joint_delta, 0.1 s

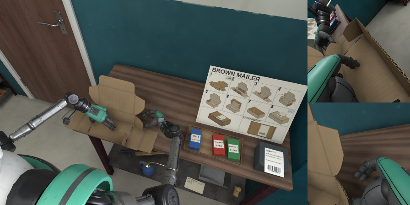R joints 27 28 -29 60 106 -46 -19, 543 -140 809, -11 83 -55, 99 14 0, 42, tips 15 19 124, 24 76 125, 6 75 125, -10 40 66, -22 39 60. L joints 23 19 -30 85 58 -70 -72, 459 56 795, 17 -3 -99, 1 100 -2, 96, tips 16 13 122, 23 -103 125, 7 -107 125, -10 -40 66, -22 -39 59. Torso joints 324. Base. Camera -8 -387 1737, 58 21 -79, 33 -95 -1

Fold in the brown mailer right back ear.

R420529512609494567556501t500499499i500500500m500500500r500500500l501500500 L499496491482488507494492t503494501i502512503m500500500r500500500l500500500 T499 B500500500
